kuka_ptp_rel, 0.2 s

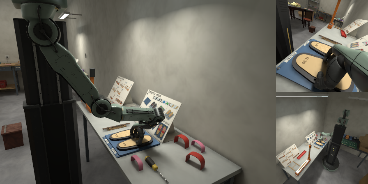R joints -80 26 55 35 -101 -92, 46 451 33, -1 -30 -95, -100 2 0, 26, tips 22 25 129, 22 88 130, 8 52 89, -13 48 80. Torso joints 771. Base. Camera 952 -52 644, -84 48 -26, 50 87 1

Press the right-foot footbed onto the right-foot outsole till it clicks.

PTP_REL {A1 0.00, A2 0.72, A3 -3.27, A4 -0.26, A5 2.03, A6 -1.43}
GRIP(26.5)
